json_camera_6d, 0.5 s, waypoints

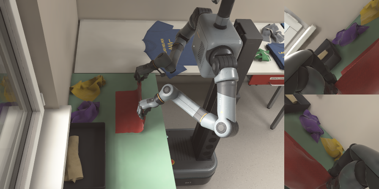R -15 -89 1783, -22 59 78, -97 -7 -22, 0, tips 14 42 123, 24 49 124, 6 55 127, -13 48 121. L 3 114 1590, -22 78 59, 97 11 20, 0, tips 15 -42 123, 24 -49 125, 6 -50 126, -13 -48 121. Base. Camera 2133, 8 -69 -72
{"right": {"position": [-0.015, -0.089, 1.783], "rotation": [0.075, 0.806, -0.587, -0.972, -0.073, -0.225], "gripper": 0.000, "thumb": [0.014, 0.042, 0.123], "index": [0.024, 0.049, 0.124], "middle": [0.006, 0.055, 0.127], "ring": [-0.013, 0.048, 0.121]}, "left": {"position": [0.003, 0.114, 1.590], "rotation": [-0.092, -0.616, 0.783, 0.972, 0.114, 0.204], "gripper": 0.000, "thumb": [0.015, -0.042, 0.123], "index": [0.024, -0.049, 0.125], "middle": [0.006, -0.050, 0.126], "ring": [-0.013, -0.048, 0.121]}, "base": [0.000, 0.000, 0.000]}

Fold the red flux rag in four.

{"right": {"position": [-0.027, -0.090, 1.782], "rotation": [0.077, 0.804, -0.589, -0.974, -0.065, -0.216], "gripper": 0.000, "thumb": [0.021, 0.072, 0.108], "index": [0.022, 0.030, 0.115], "middle": [0.006, 0.041, 0.120], "ring": [-0.013, 0.047, 0.121]}, "left": {"position": [-0.007, 0.114, 1.589], "rotation": [-0.090, -0.614, 0.784, 0.975, 0.106, 0.195], "gripper": 0.000, "thumb": [0.021, -0.071, 0.108], "index": [0.022, -0.031, 0.116], "middle": [0.006, -0.039, 0.120], "ring": [-0.012, -0.048, 0.121]}, "base": [0.000, 0.000, 0.000]}
